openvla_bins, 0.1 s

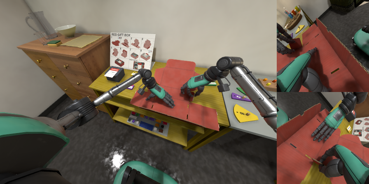R 321 16 531, 37 61 70, -86 -7 51, 23, tips 16 43 123, 21 58 125, 4 106 126, -12 107 122, -28 104 102. L 115 68 603, -5 62 78, -93 -31 19, 96, tips 15 15 122, 27 -146 94, 6 -155 99, -17 -146 97, -39 -125 83. Base. Camera 1222, -8 -67 -74

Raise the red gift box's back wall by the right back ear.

126 133 127 128 131 125 23 128 128 128 128 128 128 128 128 128 128 128 128 128 128 128 128 128 128 128 128 128 255 128 128 128 128 128 128 128 128 128 128 128 128 128 128 128 128 128 128
